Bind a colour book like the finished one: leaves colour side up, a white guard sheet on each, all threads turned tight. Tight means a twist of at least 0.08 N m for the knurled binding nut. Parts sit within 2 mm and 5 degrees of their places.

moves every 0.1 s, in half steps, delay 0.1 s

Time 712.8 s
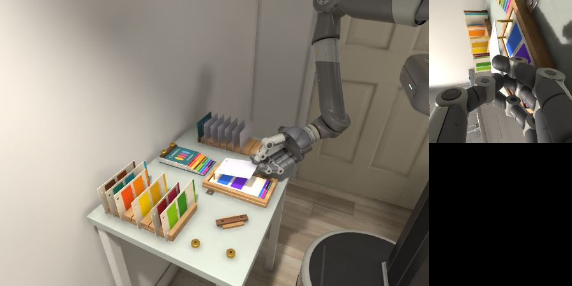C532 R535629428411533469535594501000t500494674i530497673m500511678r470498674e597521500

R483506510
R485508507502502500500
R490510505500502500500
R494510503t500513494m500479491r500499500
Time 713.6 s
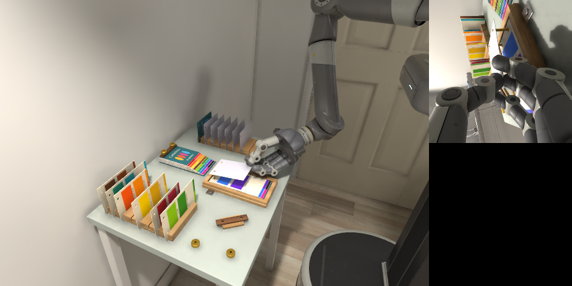C532 R532633430411535470536593501000t500493674i530497673m500511679r470497674e595523499

R496504500493500485500m500478490
R496504500493500487500
R496504502495500488500
R496502500497500492500
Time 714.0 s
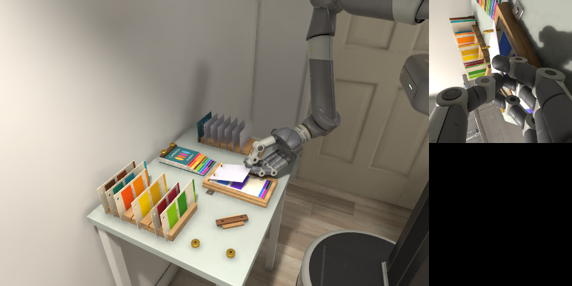C532 R531635430415543468546589496000t500493674i530497673m500511679r470497674e592516496

R498500500498500496500
hold
hold
hold
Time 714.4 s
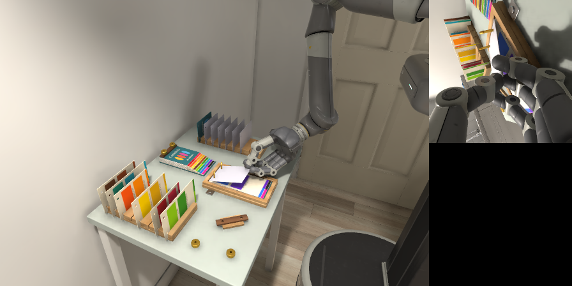C532 R530635430416544468548587495000t500493674i530497673m500511679r470497674e592515495

Rt500510496m500483493
Rt500503499m500494498
Rt500499500i500501500m500501500r500501500
Rt500498500i500502500m500502500r500503500
Rt500497499i500504500m500503499r500504500
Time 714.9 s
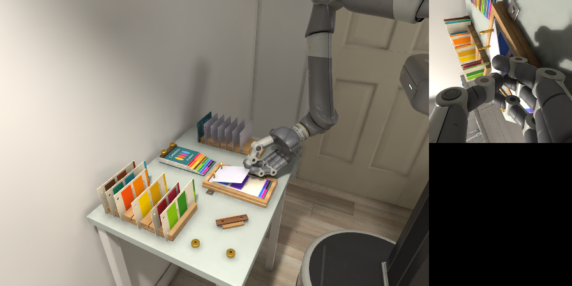C532 R530635430416544468548587495000t500492675i530498673m500514679r470497673e592515495

Rt500496499i500505500m500503499r500505500
Rt500493500i500510502m500503499r500511502
Rt500494501i500511504m500501500r500511504
Ri500510504m500498500r500510504
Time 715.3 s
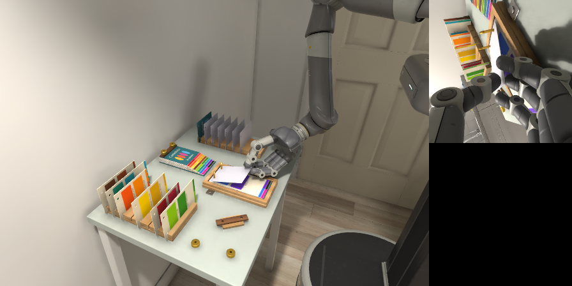C532 R530635430416544468548587495007t500486675i530507675m500516678r470507675e592515495

Ri500507503r500506503
Rr500504501
R508500495t500499501
R517500490
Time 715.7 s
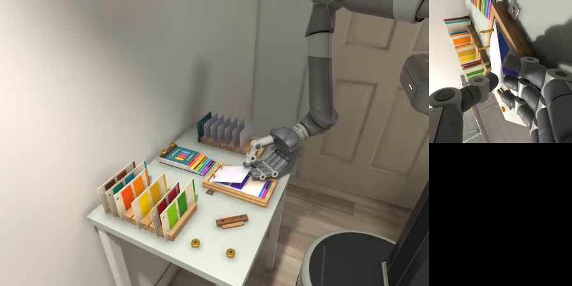C532 R531635430417544467548587495006t500484675i530513678m500514678r470513678e592516495

R527498488
R533496487
R529490489
R519482492502498502500
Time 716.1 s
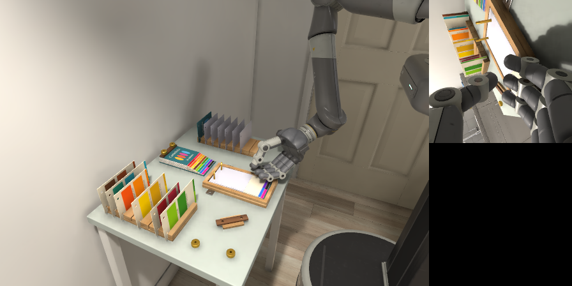C532 R537634427417544468549587495007t500484676i530513678m500514678r470514678e593517496

R494476497507490505500e502476498
R468474499513482507500e493458489
R444474501523472510500
R432476500529466515500
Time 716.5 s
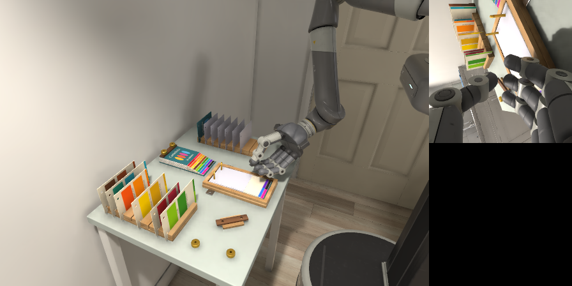C532 R531628426419544461543590510007t500484676i530513678m500514678r470514678e591508494

R426480501530464517500
R426482503532464517500
R426482503534466517500
R426484501534466517500
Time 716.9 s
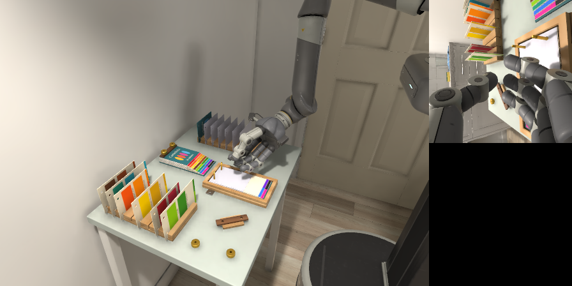C532 R517625427424544452527589538007t500484676i530513678m500514678r470514678e587501487

R426486501534466517500
R428486502534468517500e479484468
R428486500534468519500
R430486500534468519500
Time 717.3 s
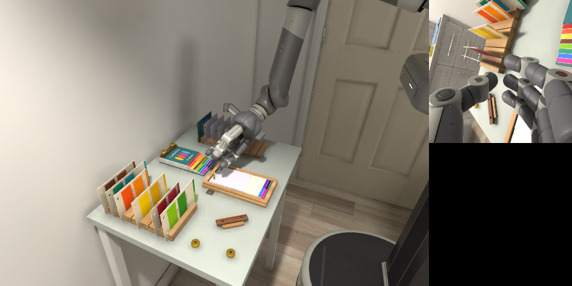C532 R499621426432548444498575566007t500484676i530513678m500514678r470514678e580496477

R430488500536470519500
R430490500536470519500
R430490500536470521500
R430490498536470521500
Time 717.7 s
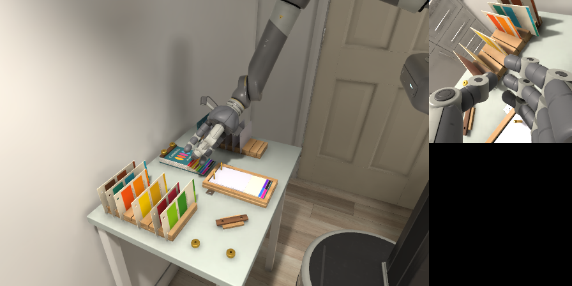C532 R485619427438553442474556579007t500484676i530513678m500514678r470514678e576496471

R432492498536470519500
R432494498536470519500
R430494498536470521500
R430494500534472521500
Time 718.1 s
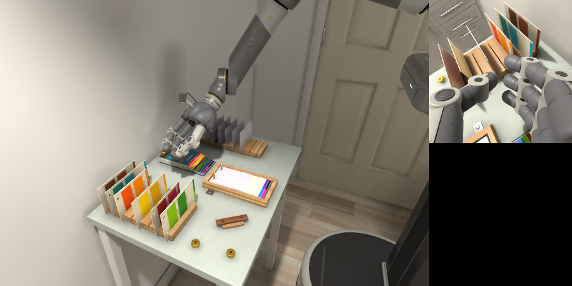C532 R468618426444561444445523580007t500484676i530513678m500514678r470514678e568499459

R430496498534472521500
R432500498536472521500
R438500497532474519500
R448504499527478516500
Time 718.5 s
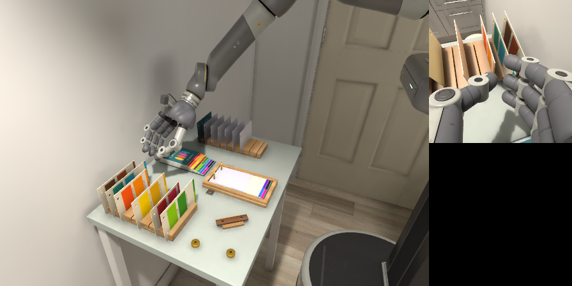C532 R454618426446566447428497570007t500484676i530513678m500514678r470514678e564504452

R462510501519484510500
R474512500513490507500
R488510499
R496502500502500502500
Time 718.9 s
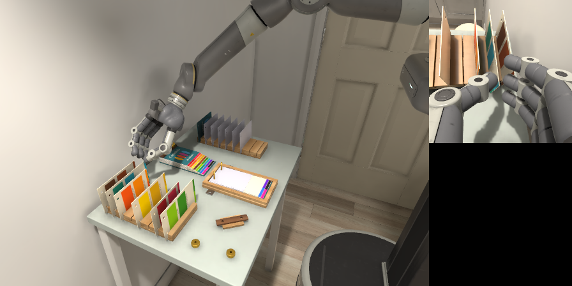C532 R446620426448569450421483560007t500484676i530513678m500514678r470514678e561513446

hold
hold
R500510500
R502518500
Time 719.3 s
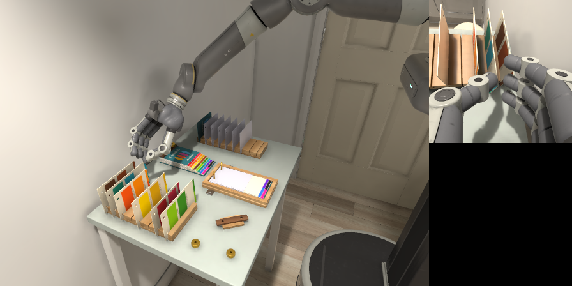C532 R446620426447569450422483560007t500484676i530513678m500514678r470514678e561513446

R502522500
R502518500
R506514497
R508510495
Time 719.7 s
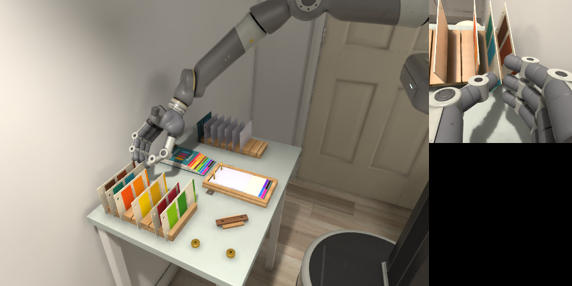C532 R447625426447569450422483560007t500484676i530513678m500514678r470514678e560516447

hold
R502502500
hold
hold
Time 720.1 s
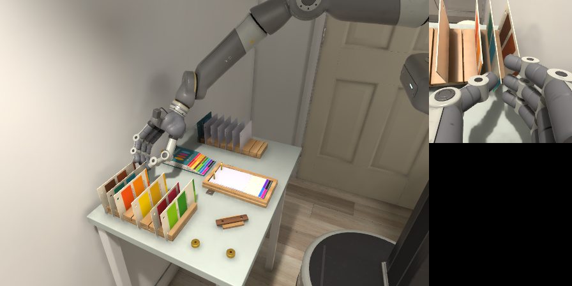C532 R448626425447569450422483560007t500484676i530513678m500514678r470514678e560516447

Rt500505500i500497501m500495500r500496501
Ri500496501
Rt500506500i500495500m500494500r500495500
Rt500502499i500499499m500499499r500498499
